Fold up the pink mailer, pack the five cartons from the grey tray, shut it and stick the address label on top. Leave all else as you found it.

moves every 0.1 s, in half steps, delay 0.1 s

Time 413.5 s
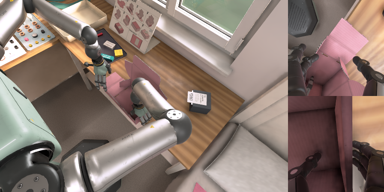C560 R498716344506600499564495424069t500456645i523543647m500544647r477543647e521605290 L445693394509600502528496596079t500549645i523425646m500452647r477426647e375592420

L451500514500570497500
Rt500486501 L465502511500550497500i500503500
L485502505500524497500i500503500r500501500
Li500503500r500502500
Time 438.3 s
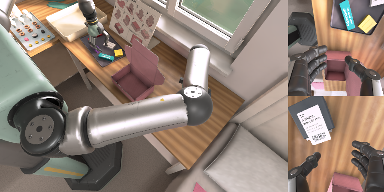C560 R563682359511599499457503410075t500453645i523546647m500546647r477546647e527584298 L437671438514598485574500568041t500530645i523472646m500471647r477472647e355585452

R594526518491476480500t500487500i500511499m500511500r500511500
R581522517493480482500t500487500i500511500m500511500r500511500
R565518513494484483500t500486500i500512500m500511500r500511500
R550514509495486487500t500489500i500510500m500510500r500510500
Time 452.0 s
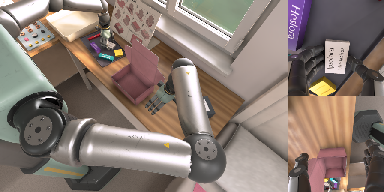C560 R523672346485598515427499431126t500424645i523574647m500574647r477574647e528584265 L435717492500600500552500586055t500536645i523463647m500464647r477464647e387609447

Lt500495500i500505500m500505500r500505500
Lt500495500i500505500m500505500r500505500
Lt500499500i500505500m500505500r500499500
Lt500498500i500501500m500501500r500501500
Lt500492498i500502499m500503499r500504499
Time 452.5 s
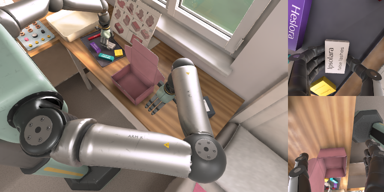C560 R523672346485598515427499431126t500424645i523574647m500574647r477574647e528583265 L436717492500600500552500586047t500533645i523468647m500468647r477468647e387609447

Lt500487497i500505499m500506499r500507499
Lt500485496i500507499m500507499r500507499
L499474499m500508499r500508499
L499426499i500508499e486448514
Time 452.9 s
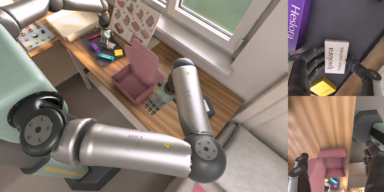C560 R523672346485598515427499431126t500424645i523574647m500574647r477574647e528583265 L436716492500600500552500586045t500531645i523468647m500468647r477468647e387609447

L500394483500494500500e466430518
L498396451500484500500
L500420419499474499500
L501450395497464500500
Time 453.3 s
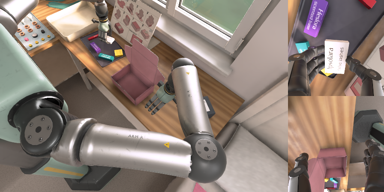C560 R523672346485598515428499431126t500424645i523574647m500574647r477574647e528584265 L436696485500600501545499589045t500531645i523468647m500468647r477469647e378596451

L503470381499458501500e473480505
L503478375499456501500e486474500
Re502500507 L503478375497458500500e496472499
L502478374497456500500e503476500
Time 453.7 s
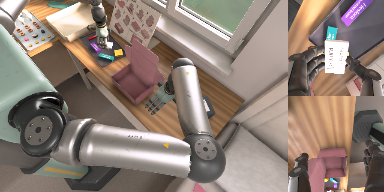C560 R523672346485598515427499431126t500424645i523574647m500574647r477574647e528584265 L436690460500600501516499599045t500531645i523468647m500468647r477469647e369591452

L509478378499456499500e524478495
L522484379497458500500e545486493
L546488386497460500500e577486486
L569498402499464501500e603490477
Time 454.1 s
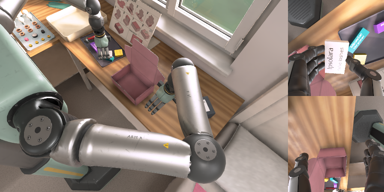C560 R522672346485598515427499431126t500424645i523574647m500574647r477574647e528584265 L440685434500600500484500599045t500531645i523468647m500468647r477469647e373586452

L585504415499468501500e611498468
L594504416497470500500e614508459
L594504419499470499500e608504451
Re500498506 L592504422499470499500e606498441
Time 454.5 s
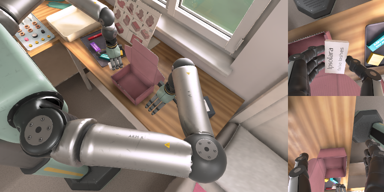C560 R523672346485598515427499431126t500424645i523574647m500574647r477574647e528584265 L459686416499600500461500592045t500531645i523468647m500468647r477469647e396585445

L592504422500470500500e602504434
L592502422500470497500
L586518425499472499500
L582534432499474499500
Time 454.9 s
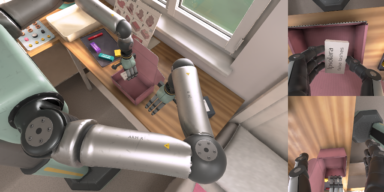C560 R523672346485598515427499431126t500424645i523574647m500574647r477574647e528584265 L480688399500600500441500581045t500531645i523468647m500468647r477469647e418587431

L563560449501480499500
L532584475501490499500
L510592496
L499580504
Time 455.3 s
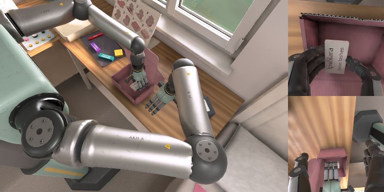C560 R523672346485598515427499431126t500424645i523574647m500574647r477574647e528584265 L492703390499600500432499573045t500531645i523468647m500468647r477469647e431597417

L497562506
L497548503
L497532500
L497514500
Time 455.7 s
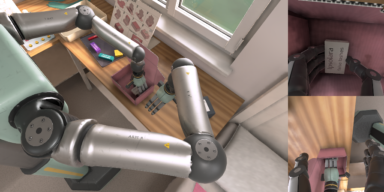C560 R523672346485598515428499431126t500424645i523574647m500574647r477574647e528584265 L492716390499600500432500573045t500531645i523468647m500468647r477469647e432607414

hold
hold
hold
hold
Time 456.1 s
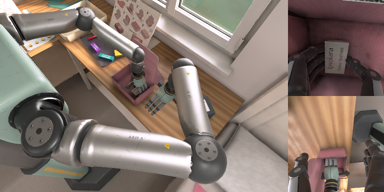C560 R523672346485598515427499431126t500424645i523574647m500574647r477574647e528584265 L492717390500600500432500573045t500531645i523468647m500468647r477469647e432608414

hold
L496496502
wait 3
Lt500493498i500504499m500504499r500504499
Lt500499500i500501500m500501500r500501500
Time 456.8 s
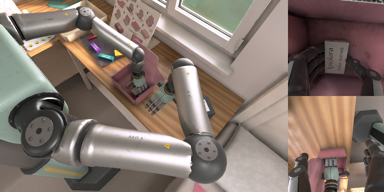C560 R523672346485598515427499431126t500424645i523574647m500574647r477574647e528584265 L492717391500600500432500573046t500532645i523468647m500468647r477468647e432608414

Lt500501500i500499500m500499500r500499500
hold
Lt500500499i500499500m500499500r500499500
Lt500501500i500499500m500499500r500499500
Lt500504500i500495500m500495500r500495500
Lt500506500
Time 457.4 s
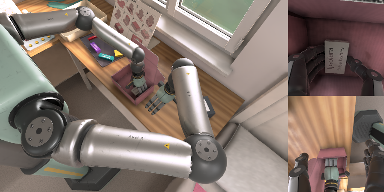C560 R523672346485598515427499431126t500424645i523574647m500574647r477574647e528584265 L492717391500600500432500573049t500533645i523467647m500467647r477467647e432608414

Li500497500m500497500r500497500
Lt500503500
hold
hold
L494448497
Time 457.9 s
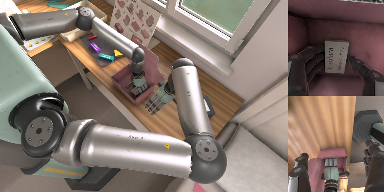C560 R523672346485598515427499431126t500424645i523574647m500574647r477574647e528584265 L492717391500600500432500573058t500538645i523463647m500463647r477463647e432608414

L491398497500498500500t500496500i500502500m500502500r500502500
L483376506500496500500t500499500
L468390516500490500500t500497500e477418539
L443424542500478500500t500499500e454432553
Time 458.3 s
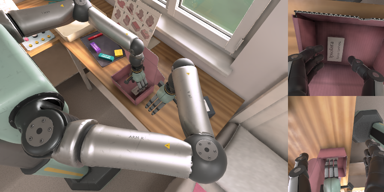C560 R523672346485598515428499431126t500424645i523574647m500574647r477574647e528584265 L490700391500600500431500572055t500537645i523464647m500464647r477464647e429599419

L418460565499468501500i500501500e429464574
L404486577499464501500e415490577
L404492577500462500500e410496571
L403494578500462500500e407488563
